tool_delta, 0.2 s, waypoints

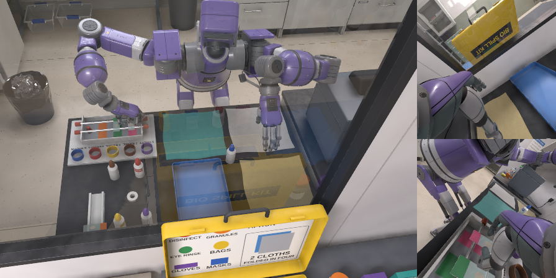R -262 1123 1015, 1 100 -1, 99 -1 17, 17, tips 18 25 106, 17 68 107, 7 44 67, -10 42 59. L 222 907 794, 0 100 0, -16 0 99, 96, tips 15 12 123, 21 -106 124, 4 -106 125, -13 -107 122. Base. Camera 1169, 4 76 64, 100 -5 0

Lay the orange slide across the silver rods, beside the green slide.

R500500489500500500499t500500500i501500500m500500506r500498506 B499500500
